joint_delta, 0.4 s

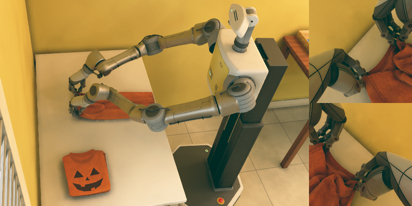R joints 44 33 -43 73 39 -55 24, 791 -232 822, 0 0 -100, 96 27 1, 0, tips 18 49 132, 28 59 135, 6 57 134, -11 54 132. L joints 66 9 -76 54 37 -50 59, 786 -80 823, 1 0 -100, -97 26 -1, 0, tips 18 -49 132, 29 -60 135, 6 -59 135, -11 -54 131. Torso joints 754. Base. Camera 754 1275 2365, -18 -66 -72, -98 14 12

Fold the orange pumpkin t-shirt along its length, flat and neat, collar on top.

R495513509531499494502500t503529484i493481490m499490496r500499500 L498520509545476480524500t503471484i493518492m499511495r500500500 B500500500
